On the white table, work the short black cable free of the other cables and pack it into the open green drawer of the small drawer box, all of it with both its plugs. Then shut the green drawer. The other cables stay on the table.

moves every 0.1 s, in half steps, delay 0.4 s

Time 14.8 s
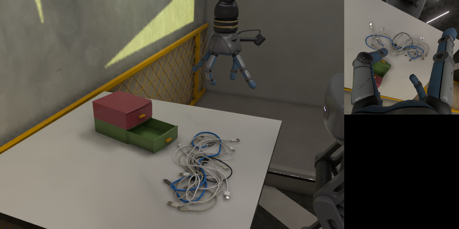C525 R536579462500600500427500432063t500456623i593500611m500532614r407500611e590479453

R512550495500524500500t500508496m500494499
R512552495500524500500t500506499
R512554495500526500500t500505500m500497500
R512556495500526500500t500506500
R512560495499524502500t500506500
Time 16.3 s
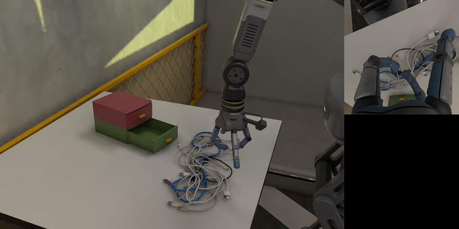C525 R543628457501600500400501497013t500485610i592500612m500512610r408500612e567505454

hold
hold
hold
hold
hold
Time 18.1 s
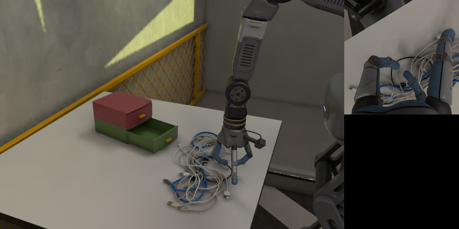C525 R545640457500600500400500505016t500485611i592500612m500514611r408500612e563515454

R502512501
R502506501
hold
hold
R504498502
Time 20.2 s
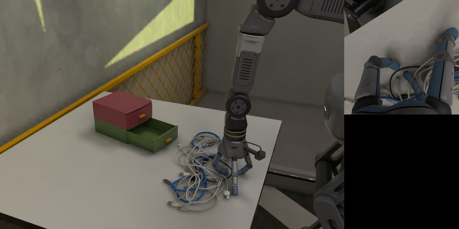C525 R546647457500600500400500505014t500486610i594500610m500514610r405500610e561523455

R502508501t500503501m500496501
Rt500503501m500496501
Rt500503502
Rt500503502m500497502
Rt500503502m500497502
Rt500503502m500497502
Rt500502501m500501501
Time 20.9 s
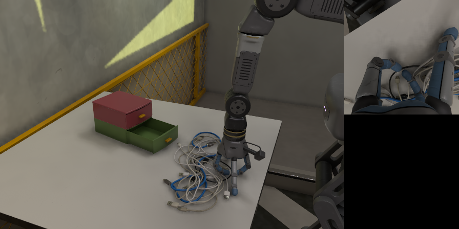C525 R546648457500600500400500505005t500491609i594500610m500509609r405500610e561524455

Rt500501499i501500499m500497498r499500499
Rt500504497i499500501m500492495r501500501
Rt500506496i496500503m500489493r504500503
R502504501i494500505r506500505
R504496502
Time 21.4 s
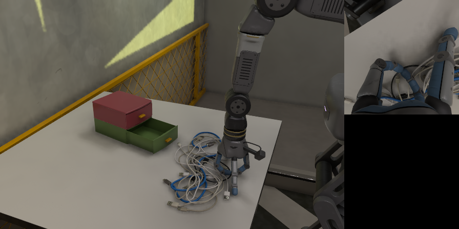C525 R546647457500600500400500505000t500495610i594500610m500507610r406500610e561523455

R504486502
R504480502i493500505r507500505
R505476498i494500504
R511470496
R513466495i496500503r504500502
R518460495i496500503r504500503
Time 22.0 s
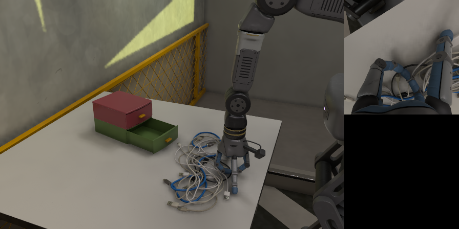C525 R546646457500600500400500505000t500495611i590500614m500507611r411500614e561522455

R521452494i497500502r505500503
R519448494i501500499r503500502
R516448494r500500499
R512446497r500500499
R507442499r501500500
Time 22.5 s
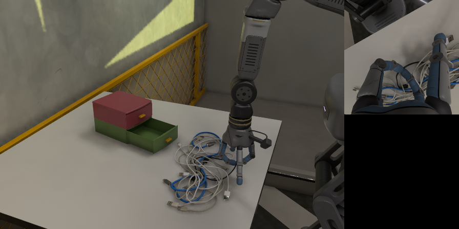C525 R549637456500600500400500505000t500495611i583500619m500507611r417500619e564514454

R502440501r504500502
R496438503r505500502
R494438504r504500502
R493438505
R490438506
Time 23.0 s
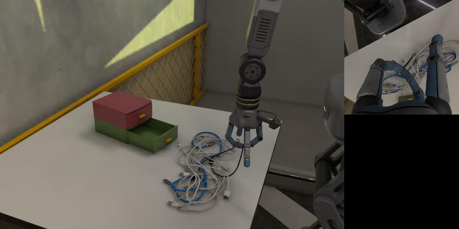C525 R552622454500600500400500505000t500495611i580500620m500507611r420500620e570500452

R488438507
R485440508
R483440507
R482442509
R481442511
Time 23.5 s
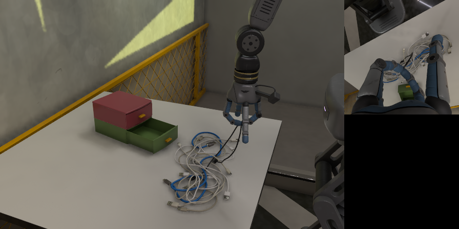C525 R549605456500600500400500505000t500495611i580500620m500506611r424500622e580488452

R481442511
R480440510
R480440510
R480442508
R482448509
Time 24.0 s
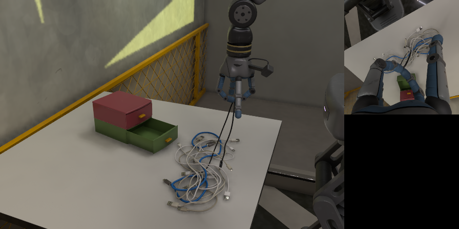C525 R543589458500600500400500505000t500495611i580500620m500506611r424500622e588481451

R485454508
R488462507
R493472505
R498484504
R501494503
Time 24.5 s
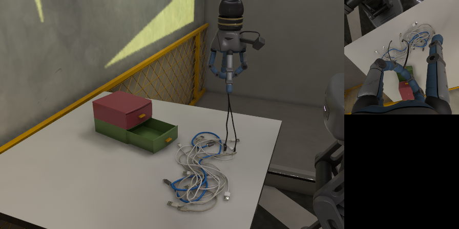C525 R537574460500600500400500505000t500495611i580500620m500506611r424500622e593478451

hold
hold
hold
hold
R504498500
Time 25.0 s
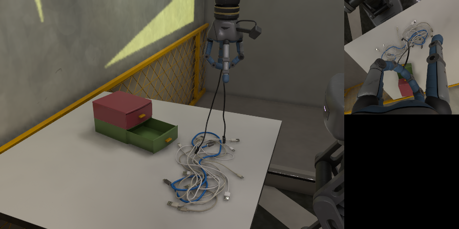C525 R535569461500600500400500505000t500495611i580500620m500506611r424500622e594477452

hold
hold
hold
hold
hold
